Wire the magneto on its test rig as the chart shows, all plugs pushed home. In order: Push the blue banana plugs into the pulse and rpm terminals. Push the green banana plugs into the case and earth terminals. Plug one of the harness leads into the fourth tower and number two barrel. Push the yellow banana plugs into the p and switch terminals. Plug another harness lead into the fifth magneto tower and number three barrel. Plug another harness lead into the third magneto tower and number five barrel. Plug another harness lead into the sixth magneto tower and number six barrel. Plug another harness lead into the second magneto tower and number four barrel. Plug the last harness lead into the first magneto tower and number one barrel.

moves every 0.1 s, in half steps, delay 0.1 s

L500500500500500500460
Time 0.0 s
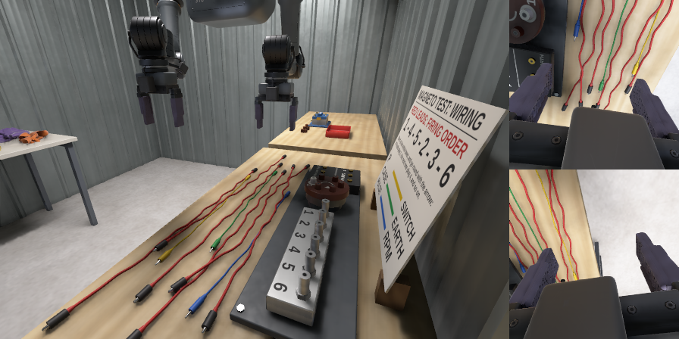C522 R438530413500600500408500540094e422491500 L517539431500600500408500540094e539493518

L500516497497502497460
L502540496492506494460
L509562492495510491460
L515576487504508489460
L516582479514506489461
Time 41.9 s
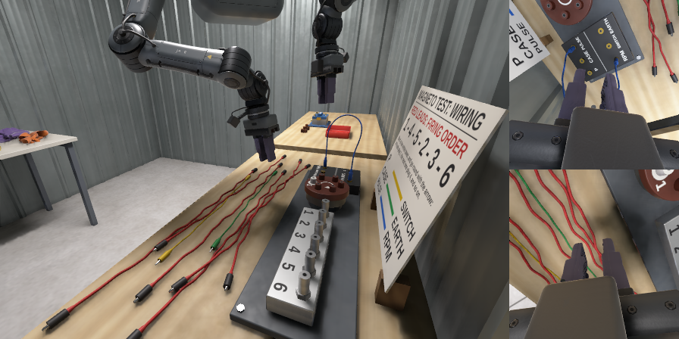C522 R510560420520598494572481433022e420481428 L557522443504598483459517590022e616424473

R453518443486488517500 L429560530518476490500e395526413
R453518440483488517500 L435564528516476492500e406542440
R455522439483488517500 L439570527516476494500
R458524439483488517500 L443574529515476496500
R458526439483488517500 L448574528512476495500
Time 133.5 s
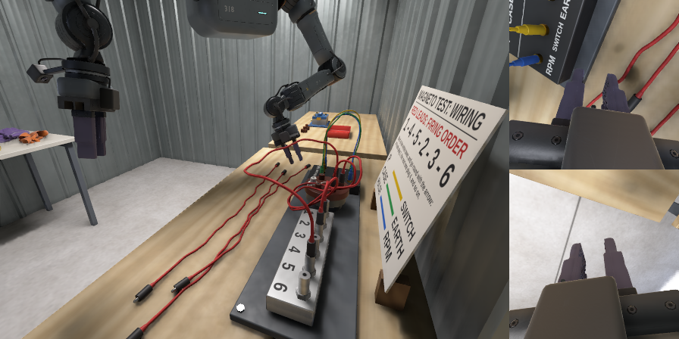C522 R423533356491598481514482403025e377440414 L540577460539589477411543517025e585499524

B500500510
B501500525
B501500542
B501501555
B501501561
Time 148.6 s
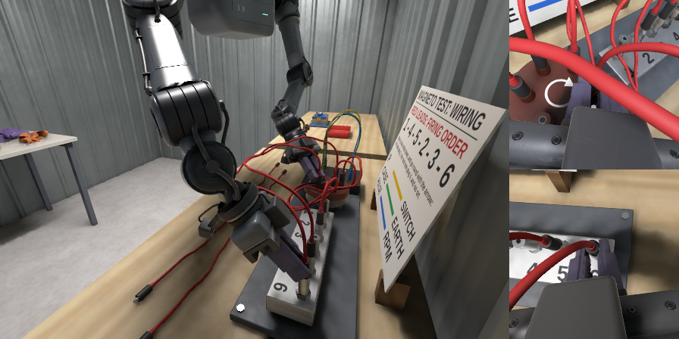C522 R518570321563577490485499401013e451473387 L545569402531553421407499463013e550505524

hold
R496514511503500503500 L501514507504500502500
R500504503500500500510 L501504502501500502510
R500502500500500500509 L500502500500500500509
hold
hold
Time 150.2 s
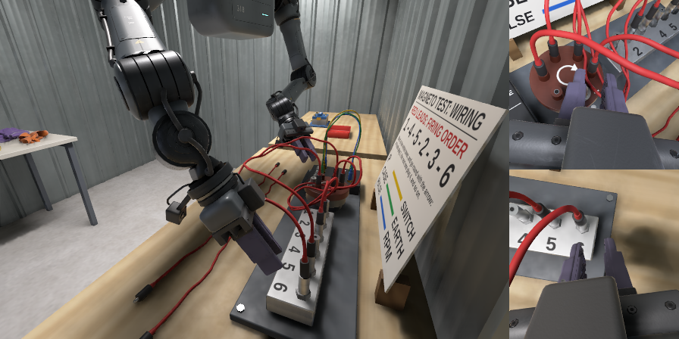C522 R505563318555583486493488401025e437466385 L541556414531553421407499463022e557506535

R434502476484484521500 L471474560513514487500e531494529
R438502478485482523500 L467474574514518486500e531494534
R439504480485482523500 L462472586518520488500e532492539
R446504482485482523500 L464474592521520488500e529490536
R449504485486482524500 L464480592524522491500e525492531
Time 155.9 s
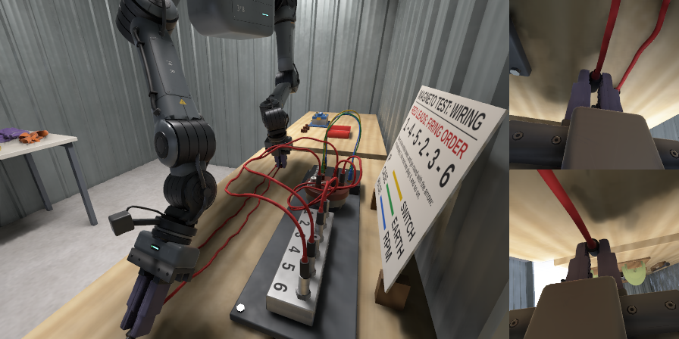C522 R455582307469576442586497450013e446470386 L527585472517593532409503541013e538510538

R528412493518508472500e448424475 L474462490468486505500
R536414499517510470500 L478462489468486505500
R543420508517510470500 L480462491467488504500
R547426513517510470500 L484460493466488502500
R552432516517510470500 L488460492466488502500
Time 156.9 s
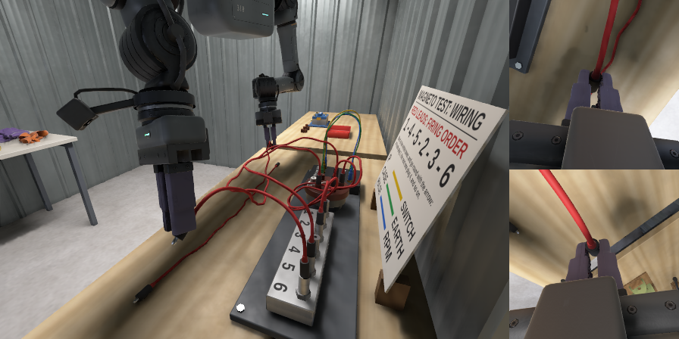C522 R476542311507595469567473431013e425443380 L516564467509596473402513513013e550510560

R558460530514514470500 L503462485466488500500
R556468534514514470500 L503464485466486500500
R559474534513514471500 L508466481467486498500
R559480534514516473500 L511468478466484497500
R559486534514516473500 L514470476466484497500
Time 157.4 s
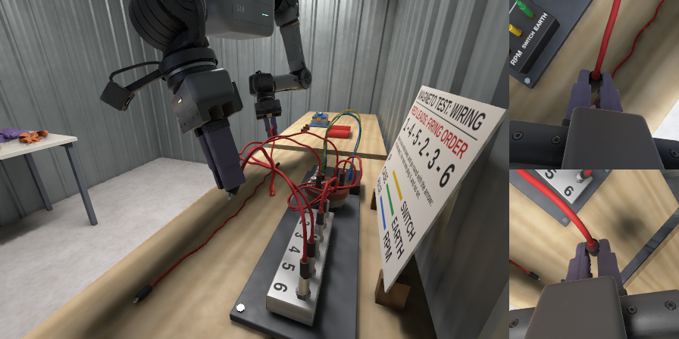C522 R494531320532593480546466418013e420440382 L517553462515581443401514494013e557508560

R558490535514516473500 L517474473467484498500
R557498538514518473500 L523478465469484497500e498500494
R557506538514518473500 L528482456469482497500e496502483
R556518537514518476500 L538492445469480497500e492504475
R555530538515520477500 L546504436472478497500e488506466
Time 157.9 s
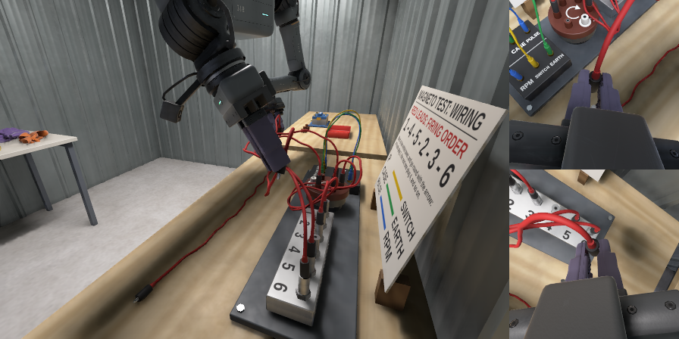C522 R509529330550585485525469408013e418442383 L522546455526562426404512476013e556508559

R553542539517520476500 L552516428477478498500e486504455
R548556536518520478500 L557528425483478501500e484502449
R542572533519520482500 L559536423488480502500e481502446
R536582528520520483500 L560542428493482504500e480500444
R524586519520518486500 L558544432497482505500e480498444
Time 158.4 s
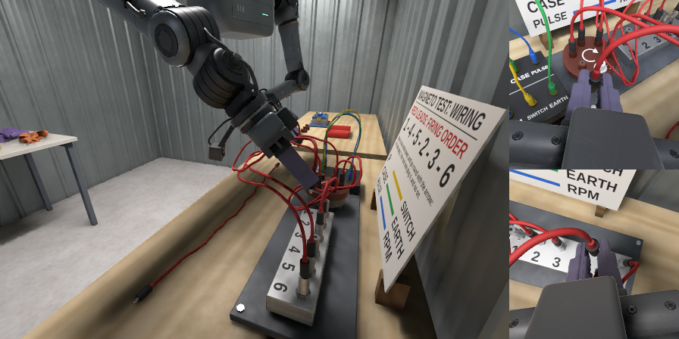C522 R523541340565575486501481402013e423452384 L536550435543544421411506454013e551509546

R515584511518514490500 L554546440501484507500e478496445
R507570505515510493500 L544540453502488506500e482494456
R500552500509508495500 L533530468502490506500e488494466
R499528498504504499500 L517516483
hold
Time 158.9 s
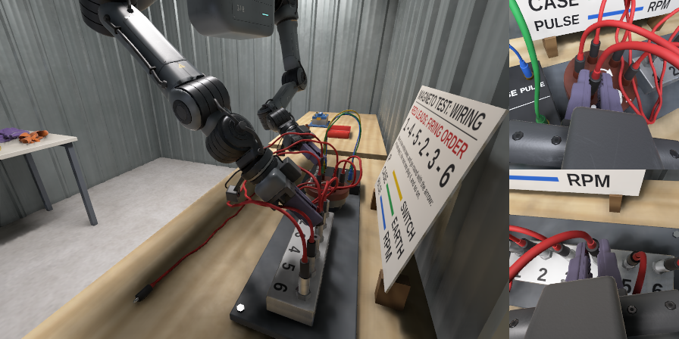C522 R528563344571570489486499401013e432466387 L551562418553545428419500441013e546508532

L500500500
hold
hold
R500500500
hold
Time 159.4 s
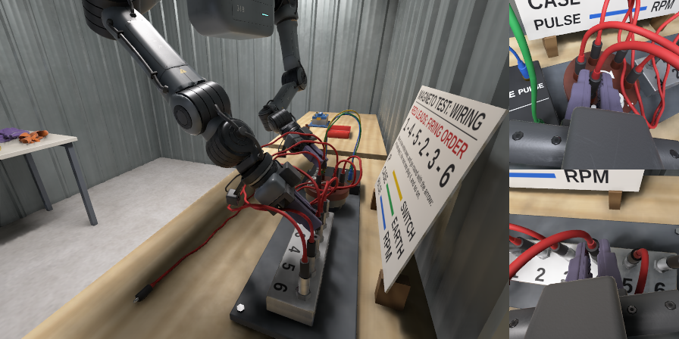C522 R528564343571570489486500401013e432467387 L552563418553546429420500440013e546508532

hold
hold
hold
hold
hold
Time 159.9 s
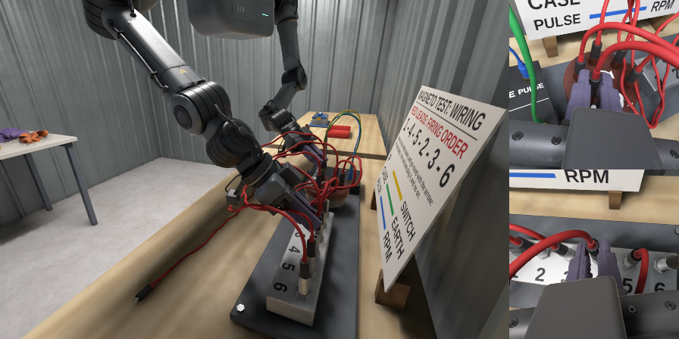C522 R528564343571570489486500401013e432467387 L552563418553546429420500440013e546508532

hold
hold
R500506500502500499500 L499506498
R500512500 L500514497
R500514500 L500514500
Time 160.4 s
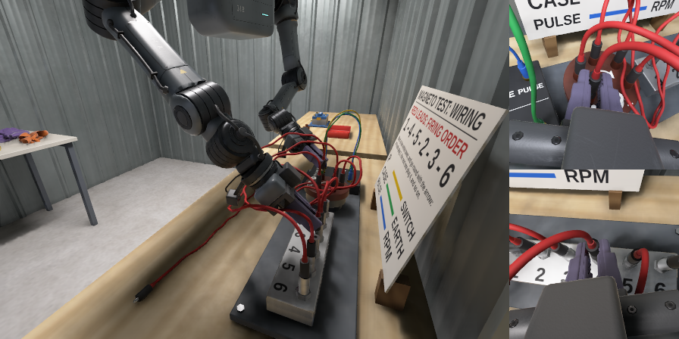C522 R528565343571570490486500401013e433467387 L552563417553546429420500440013e546508532

R500512500 L501512502
R498512501 L501512502501500502500
R497514503 L501512502
R497514505501500502500 L500514503501500502500
R495516507 L500516503504500502500
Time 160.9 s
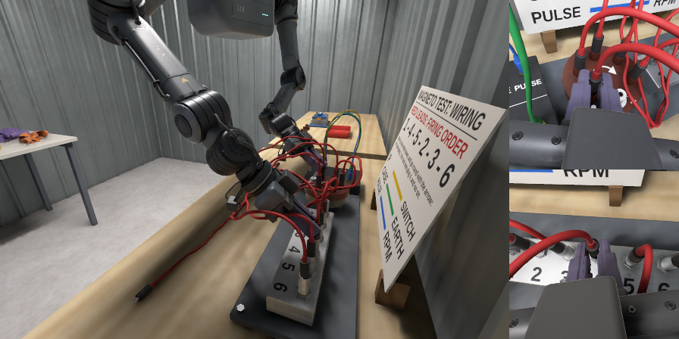C522 R528568343571569490486500401013e434469388 L552566417553546429420500440013e544508531

R492522509501500504500 L499518506
R489524512502500506500 L501522507504500502500
R489526515 L499526508505500503500
R487528516504500507500 L500522510
hold
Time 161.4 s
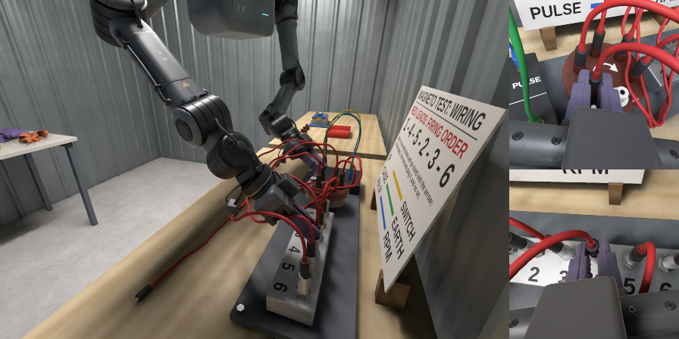C522 R528570344571569489485500401013e434471388 L552568417553546429420500440013e544508531

hold
hold
hold
hold
R494514508503500503500 L499512506504500502500
R498504501500500500510 L500504500501500502510
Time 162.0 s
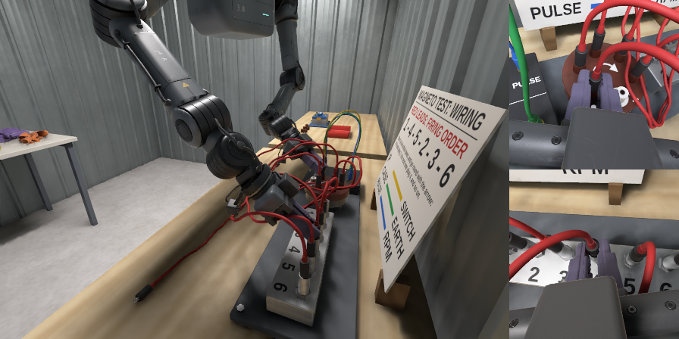C522 R528570344572569489485500401013e434471388 L552568417553546429420500440013e543508531

R500502500500500500509 L499502498500500500509
hold
hold
L500500500
hold
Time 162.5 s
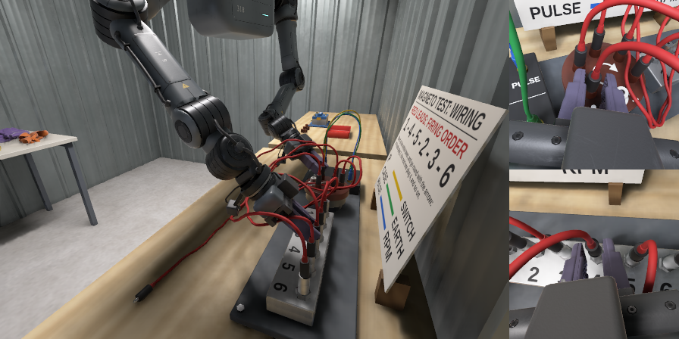C522 R528570343572569489485500401022e435471388 L552568417553546429420500440022e543508530

R500500500 L498498501
R493492501 L494494508
R486482501 L489486515
R475470505 L481478524
R467464504501498502503 L477470532
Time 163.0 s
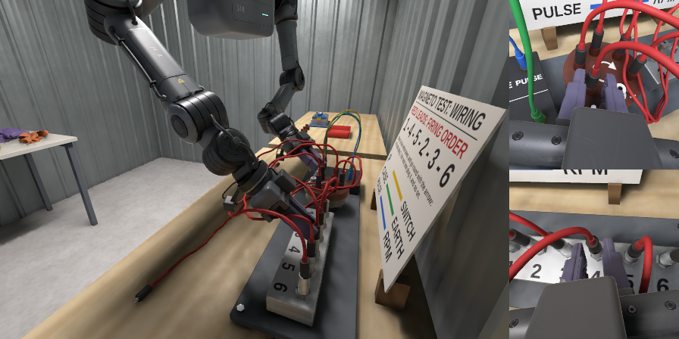C522 R526567344572569489485500401022e432469388 L550566419553546429420500440022e544509532

R453476500496492511500 L478466536e513504528
R439494498491486520500 L482466541e516502529
R425500500489482525500 L484464544
R409500502488482526500 L483464548500502500503
R400500502488482526500 L473466548503510497500
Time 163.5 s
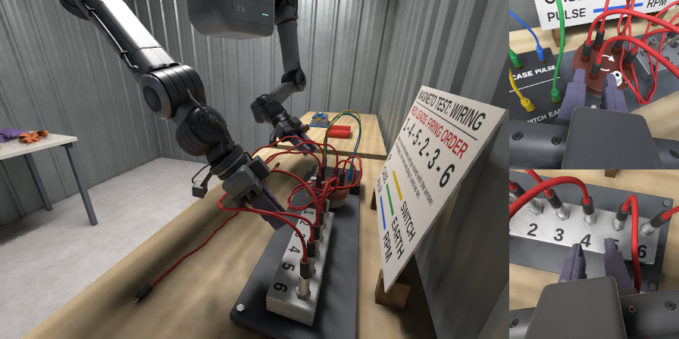C522 R509563344561579492497492400025e423459386 L545556431552546429420500441022e547510541

R400502504489482525500 L462466552506520498500
R400502504488484526500 L454470561510528500500e544492557
R396502505489484527500 L449474570514532499500e548488559
R394502504489484527500 L450482572518530500500e541486557
R385504502487486529500 L452490568521528503500e535486549
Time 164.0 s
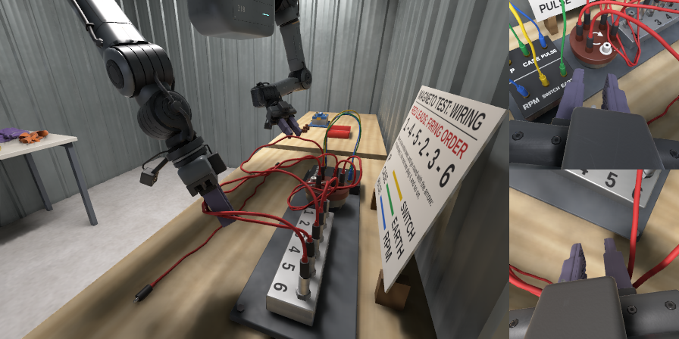C522 R486562346544589491518481403025e413448387 L534547448536553423408505461025e556508556

R365506500485488533500 L451502561525526505500e533484540
R349508499485492535500 L453510557528524506500e528484531
R479500499500500503500 L482502494497498503500e497502497 B500500500
R489498499506508495500 Le486508486
hold
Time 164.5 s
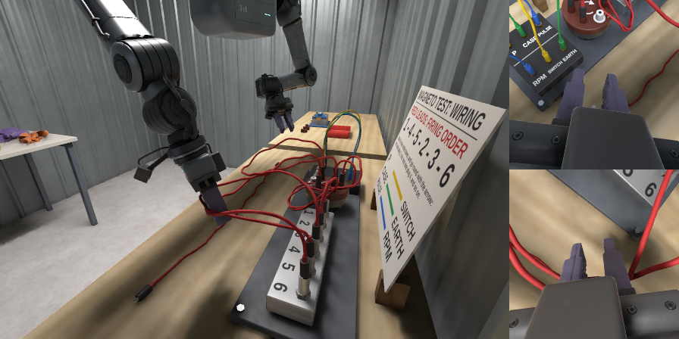C522 R484563347535593491537477410024e414446386 L530547459524564427404508475025e563506565

hold
L491502502500500500500
hold
R461502496
R462502498
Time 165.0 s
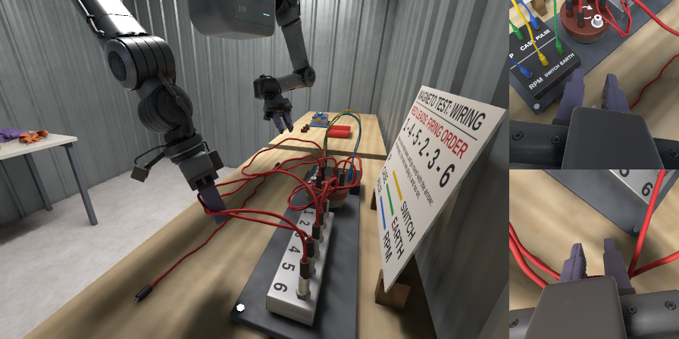C522 R483562347537592491536477410024e413446386 L529546457526562426404507473025e561506564

R465502498
R466502497 L492502499
R469502497
R469502497
R471502496
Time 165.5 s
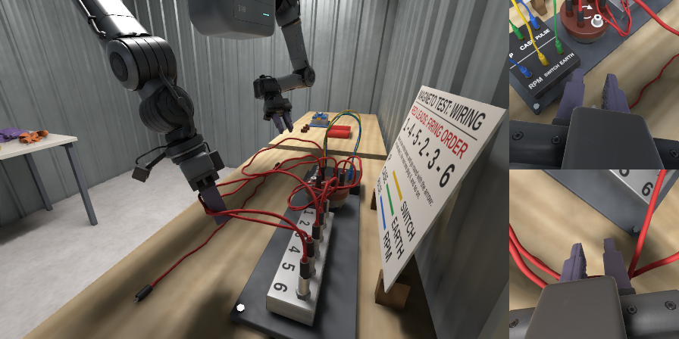C522 R483562347537593491535477409024e413446386 L529547457526562426404507473025e561506564

hold
R482500497
R501498494
R518490490
R534478491
R536456491
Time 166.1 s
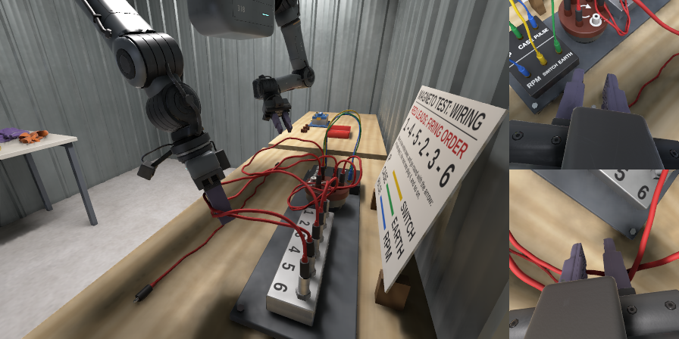C522 R486562346535593490534478409024e415447386 L528547457526562426404507473025e561506564

R531436493
R516422497
R501414502
R487420503
R474434503500500500500
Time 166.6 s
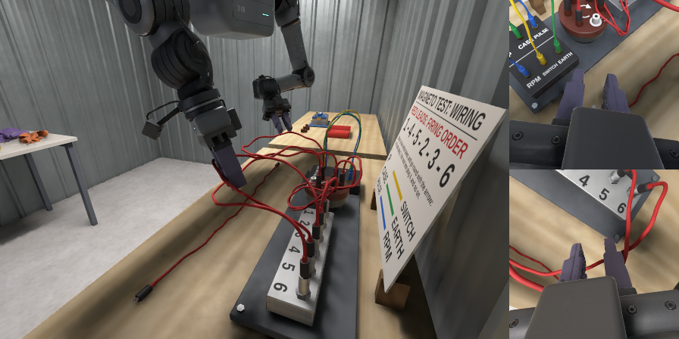C522 R492544345535593489533477408025e412440386 L528547457526562426404507473025e561506564

R471456503
R479480499
hold
R482494494
hold
